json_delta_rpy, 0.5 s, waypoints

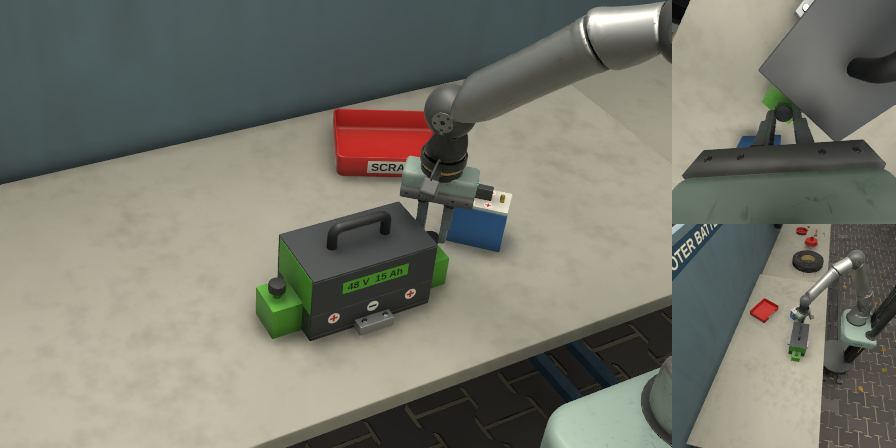R 477 176 927, 0 0 -100, 64 76 0, 24. Camera -519 916 1918, 68 -39 -63, -45 -89 6

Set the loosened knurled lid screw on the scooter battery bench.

{"arm": {"position": {"x": 2.8, "y": 19.3, "z": 121.8}, "rotation": {"roll": -0.4, "pitch": -10.6, "yaw": 9.5}, "grip": 0.00}}
